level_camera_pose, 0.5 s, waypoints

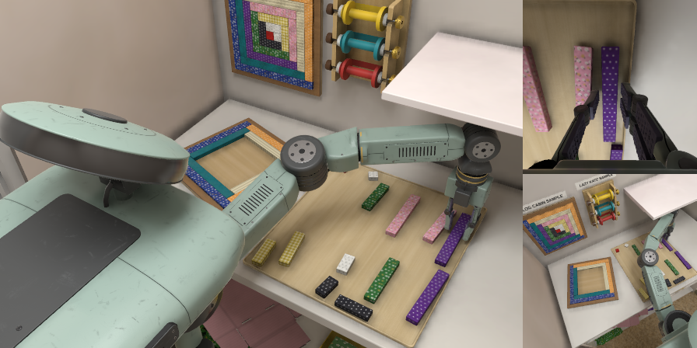R 409 899 881, 0 100 0, 82 0 -57, 34. Base. Camera 939, -4 63 78, 100 6 0
R602725470500600500582500443034 B500500500

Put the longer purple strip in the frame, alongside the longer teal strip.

R602727470500600500582500443014
